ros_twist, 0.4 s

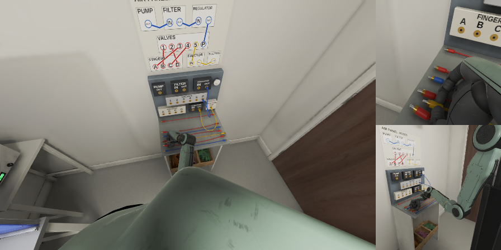R 388 -445 799, 36 27 -89, 60 -80 0, 0, tips 23 43 128, 26 67 131, 8 54 76, -14 52 68. Base. Head -65 52. Camera 61 -68 1625, 26 -56 -79, -91 -42 0

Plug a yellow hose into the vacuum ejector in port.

twist: {linear: {x: -0.003, y: -0.002, z: 0.086}, angular: {x: 0.00, y: 0.00, z: 0.00}}
gripper: {position: 0.000}
thumb: {thumb_x: -0.002, thumb_y: -0.015, thumb_z: 0.010}
index: {index_x: -0.003, index_y: 0.012, index_z: 0.011}
middle: {middle_x: 0.000, middle_y: 0.000, middle_z: -0.003}
ring: {ring_x: 0.000, ring_y: 0.002, ring_z: -0.003}
cmd_vel: {linear: {x: 0.000, y: 0.000}, angular: {z: 0.000}}
head: {pan: 0.00, tilt: 0.00}
